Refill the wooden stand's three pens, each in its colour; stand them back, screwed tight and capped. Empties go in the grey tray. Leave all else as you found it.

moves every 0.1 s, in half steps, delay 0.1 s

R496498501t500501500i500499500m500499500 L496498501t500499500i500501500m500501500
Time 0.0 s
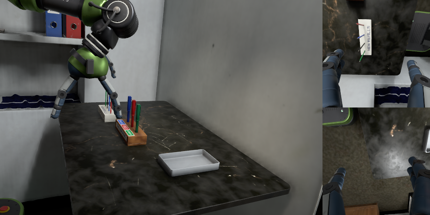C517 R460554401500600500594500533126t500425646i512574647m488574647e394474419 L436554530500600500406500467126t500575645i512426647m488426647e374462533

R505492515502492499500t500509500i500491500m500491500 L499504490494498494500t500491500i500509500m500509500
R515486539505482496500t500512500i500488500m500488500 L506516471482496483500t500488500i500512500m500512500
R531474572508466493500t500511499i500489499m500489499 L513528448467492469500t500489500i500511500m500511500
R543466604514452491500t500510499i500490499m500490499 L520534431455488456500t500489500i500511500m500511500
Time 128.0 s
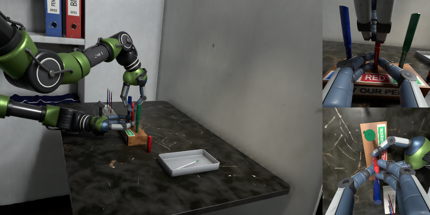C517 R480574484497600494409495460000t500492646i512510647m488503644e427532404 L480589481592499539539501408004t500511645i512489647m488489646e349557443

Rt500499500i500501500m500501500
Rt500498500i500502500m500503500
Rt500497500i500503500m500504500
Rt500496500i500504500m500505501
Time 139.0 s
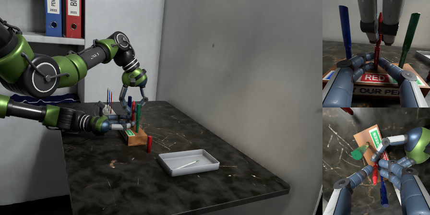C517 R480574480500600501401500490011t500485646i512514647m488514647e426534402 L480589481592500539539501408004t500511645i512489646m488490646e349557443

R522500529
R535500510
R533498485
R521498466
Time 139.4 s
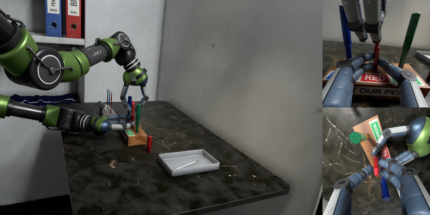C517 R482574485500600500401500490011t500485646i512514647m488514647e427530406 L480589482592500539539501408004t500510645i512489647m488490646e349557443

R498498461
R477500467i500497499
R465500488i500499500
R465500509
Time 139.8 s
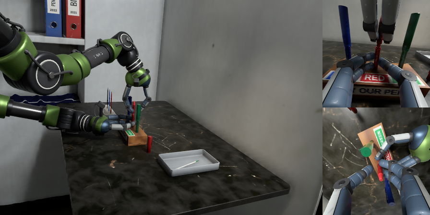C517 R483574480500600501401500490011t500486646i512514647m488515647e427533402 L480589481592500539539501408004t500511645i512490646m488490646e349557443

R486498517
R509498516
R516496510499508503500
R513494507497518505500
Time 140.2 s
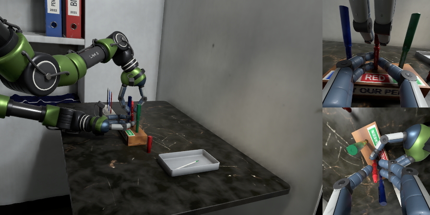C517 R480574482500600500401500490012t500485646i512514647m488514647e426533403 L480589482592500539539501408004t500510645i512489647m488490646e349557443

R506490506495530506500
R502486508494538508500
R501488508494538508500
R500488506496532508500
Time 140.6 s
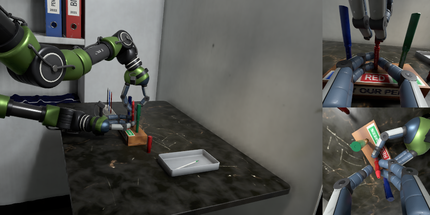C517 R482573483497600499400497502011t500486646i512514647m488514647e428528407 L480589481592500539539501408004t500510645i512489647m488490646e349557443

R501492502497522505500
hold
hold
hold
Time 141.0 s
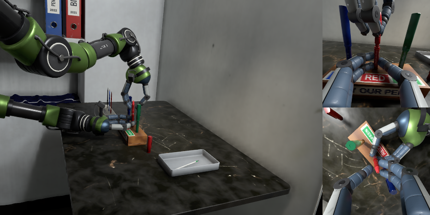C517 R482572484493600497402494517011t500486646i512514647m488514647e430523411 L480589481592500539539501408004t500510645i512489647m488490646e349557443

hold
R497498499499500498500
R497496499
R496496499
R497496499499500498500
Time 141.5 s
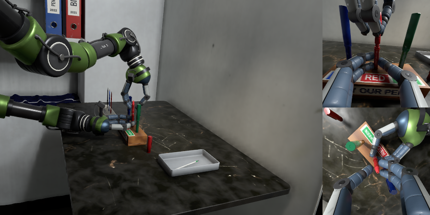C517 R482572484493600497402494518011t500486646i512514647m488514647e430523411 L480589481592500539539501408004t500510645i512489647m488490646e349557443

R497498499
hold
hold
Rt500504500i500495500m500495500
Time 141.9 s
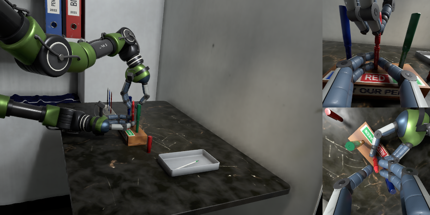C517 R481571484494600497402495518011t500486646i512514647m488514647e430523411 L480589481592500539539501408004t500510645i512489647m488490646e349557443

Rt500505500m500494500
Rt500505500i500494500m500494500
Rt500501500i500499500m500494500
Rt500503499i500497499m500498499
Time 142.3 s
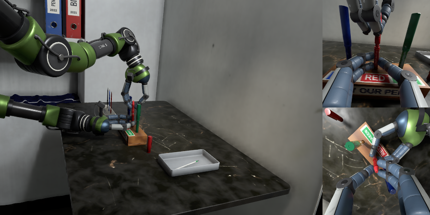C517 R481571484494600497402495518003t500489646i512510648m488508647e430523411 L480589481592500539539501408004t500510645i512489647m488490646e349557443

Rt500506497i500494497m500497498
Rt500509496i500491496m500495497
Rt500509496
R499500498500498500500i500491496m500496498
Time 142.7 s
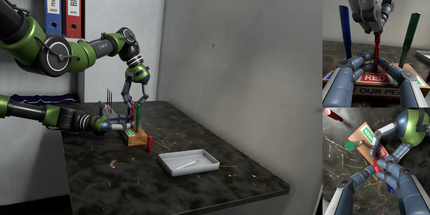C517 R481571484494600497402495518000t500492645i512510647m488504645e430523411 L480589481592500539539501408004t500510645i512489647m488490646e349557443

R499498498500484500500i500490496
R497498499500470500500
R497498499498456501500
R497498499498452501500
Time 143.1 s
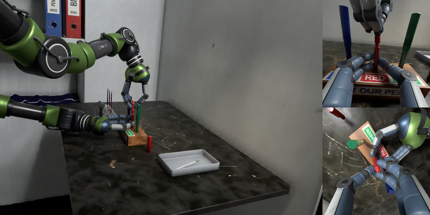C517 R481571484494600496401495509000t500492645i512510647m488502644e430524411 L480589482592500539539501408004t500510645i512489647m488490646e349557443

R497496499498448501500
R497496499500448500500
R497498497500448500500
R497496497500452500500
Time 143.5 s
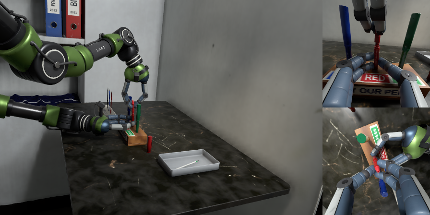C517 R481571484496600494402494481000t500492644i512510647m488502644e429527408 L480589481592500539539501408004t500510645i512489647m488490646e349557443

R497492497500464500500 Li500512495m500513494
R497488499
R499488498
R499492498
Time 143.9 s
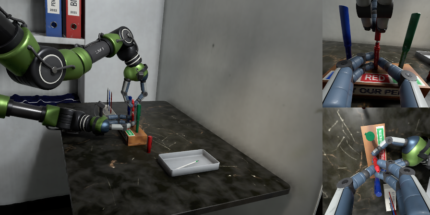C517 R481570484497600493407494463000t500492644i512510647m488502644e428530406 L480589481592500539539501408004t500510645i512489646m488490646e349557443

hold
hold
R499490498500504500500t500505498i500491496m500499500
R499482498500508500500t500504499i500492497m500501500
R500464500502522499500t500503499i500493497
